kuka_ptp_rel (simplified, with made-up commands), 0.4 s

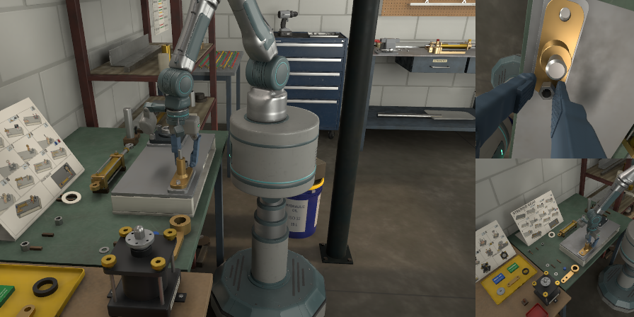R joints -58 27 121 -1 32 150, 270 385 929, 0 -1 -100, 100 -2 0, 28. Torso joints 207. Base. Camera -32 1458 1441, 11 -91 -41, -99 -12 0

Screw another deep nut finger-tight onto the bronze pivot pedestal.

PTP_REL {A1 -1.13, A2 0.23, A3 -0.74, A4 -0.01, A5 0.06, A6 -46.58}
